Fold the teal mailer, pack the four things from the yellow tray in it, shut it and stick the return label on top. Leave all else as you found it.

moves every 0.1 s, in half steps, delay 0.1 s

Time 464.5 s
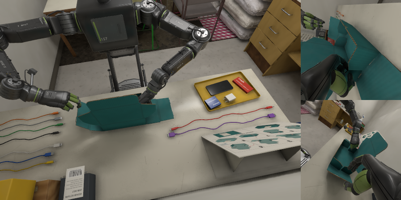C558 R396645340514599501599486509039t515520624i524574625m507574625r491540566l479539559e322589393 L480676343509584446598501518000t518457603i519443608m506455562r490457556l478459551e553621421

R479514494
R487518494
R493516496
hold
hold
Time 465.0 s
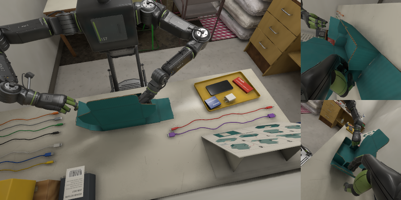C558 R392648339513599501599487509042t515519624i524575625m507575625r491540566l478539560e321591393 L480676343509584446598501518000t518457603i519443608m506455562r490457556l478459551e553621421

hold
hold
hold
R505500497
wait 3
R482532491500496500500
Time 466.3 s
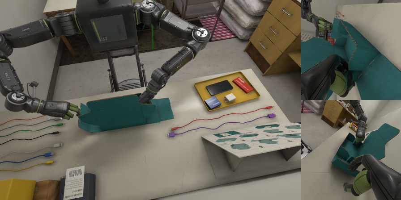C558 R394662337514599502598486512040t515519624i524574625m507573624r491540566l478539560e325596388 L480676343509584446598501518000t518458603i519443608m506455562r490457556l478459551e553621421

R574462511i500502500m499503501
R570472511
R566486510m499503501
R562496509i500499500m500502501e533482478
R557500510i500499500
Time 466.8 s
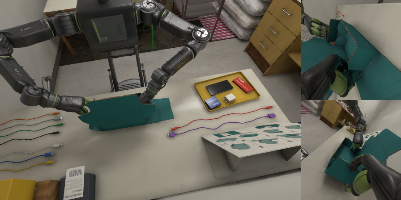C558 R413655340513599501598487512043t515518624i524576625m506576625r491540566l478539560e333590382 L480676343509584446598501518000t518457603i519443608m506455562r490457556l478459551e553621421

R552500508
R532502505
Rm501500500
R500500500
Ri500501501
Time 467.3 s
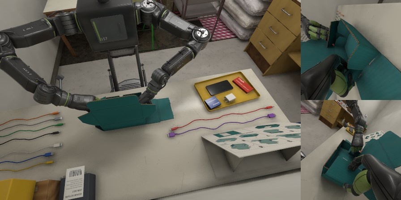C558 R422655341513599502598487512042t515518624i524574625m506576626r491540566l478539560e337589380 L480676343509584446598501518000t518457603i519443608m506455562r490457556l478459551e553621421

hold
hold
R519520505m500499500
R535540508t500501500i500499500
R530550504t500505499i500497499m499497499l501500499
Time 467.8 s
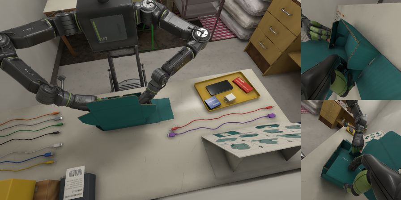C558 R425659342513599502598486512041t515518624i523574626m507575626r491540566l478539560e339590378 L480676343509584446598501518000t518457603i519443608m506455562r490457556l478459551e553621421

R513550499t500501500i501500500m500499500l501500500
R504544499499500502500
R504532499499500504500t501504500i500499500m500498500
R502520501t501507499i499496499m500497499r499501498l500500498
Rr500500497
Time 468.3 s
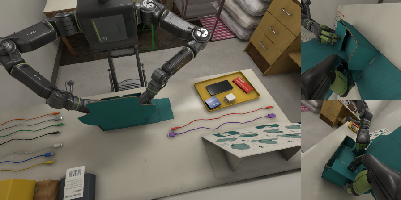C558 R427668342512599501599488512039t515519624i524572625m507574625r490540565l479539559e342594375 L480676343509584446598501518000t517457603i519443608m506455562r490457556l478459551e553621421

Rt500507500i500497500m500497500l500500497
Rt500506499r500500497l500500497
Rr500500497
Rt500504500l500501498
Rt500502500i500499500m500498500r500501498
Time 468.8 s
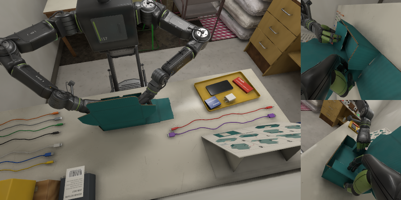C558 R427668342512599501599488512037t515520624i524571625m507573625r490540561l479539555e342594375 L480676343509584446598501518000t518457603i519443608m506455562r490457556l478459551e553621421

R500504500499500502500t501506499i499497499m500497499r500501500l500501500 L501518502
R498508501495500505500r500501501 L502510501
R496512501490500506500t501507499i500496499m499496499r500500502l500500501 L500502500
R494510500490502506500l500499501 L499496498
R494506500492502506500t500504500i500496500m500497500 L499492498t503483489i504521485r499500500l500499500
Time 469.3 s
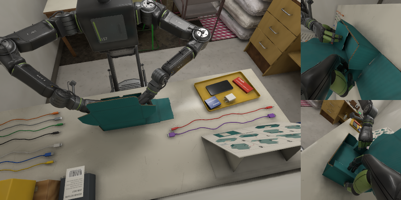C558 R427670342508600495599492512031t516524624i524570625m506571624r491541562l478540556e342592376 L480675342510584447598500518000t518457604i519443608m506455563r490457556l478459551e553621421

R493504502493500504500i499496500m500497500l501500501
R493506502493500504500r499500501
R491506502495500505500i499496499
R491506502496500505500
hold
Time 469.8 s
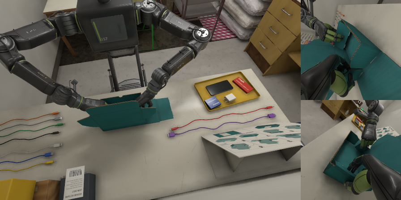C558 R426670342505599490599497512029t515525624i523569625m506570625r490541563l479540557e343589376 L480675342509584447598500518000t518458604i519444609m506455563r490457556l478458551e553620421

R492506500501500504500
hold
R491506502499500504500e498508499 Lt503484489i504519486m500499500
R489508501t500501500m500497499e496508501 Li504519485
R489508501501500504500e496512499 Lt503485490i504517487
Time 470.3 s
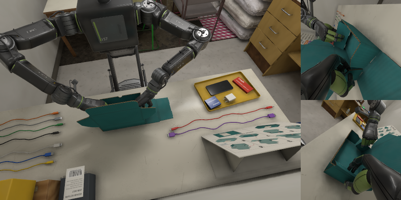C558 R425671342503599489599499512029t515526624i523568625m506570625r490541563l479540557e343589376 L480675342509585447598500518000t517458604i519444609m506455563r490457556l478458551e553620421

Rt500502500i500498500m500499500 Lt504483488i505519485
R491506502 Lt504482487i505520484
hold
R491506502
hold
hold
